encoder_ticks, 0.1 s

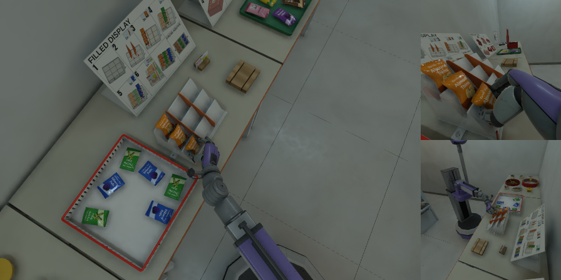R joints 1 87 33 -44 -33 106, 761 -60 56, 73 20 -65, 38 -91 14, 35, tips 17 22 122, 21 72 123, 4 73 123, -9 32 78, -18 32 71. Torso joints 534. Base. Camera 446 114 1097, 27 -21 -94, -60 -80 1
2055,3040,33,1548,1674,3255,35,17,22,122,21,72,123,4,73,123,-9,32,78,-18,32,71,534,0,0,2048

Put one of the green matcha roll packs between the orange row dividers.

2056,3043,31,1552,1672,3251,38,15,21,122,23,74,123,6,75,123,-9,32,77,-18,32,71,534,0,0,2048
